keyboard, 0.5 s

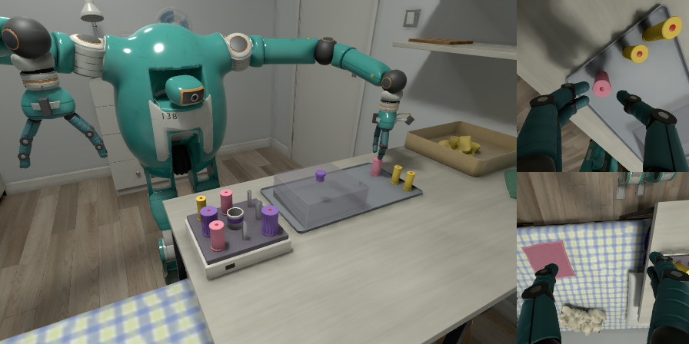R -420 275 601, 0 100 0, 91 0 42, 126, tips 0 -75 146, 12 74 147, -12 74 147. L 417 417 949, 0 100 -1, -23 0 -97, 39, tips 0 29 145, 12 -27 146, -12 -28 146. Base. Camera 1310, 0 46 89, 100 0 0

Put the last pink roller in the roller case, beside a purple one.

L> d1 f26 x9 thumb 0 -4 0 index 0 4 0 middle 0 5 0
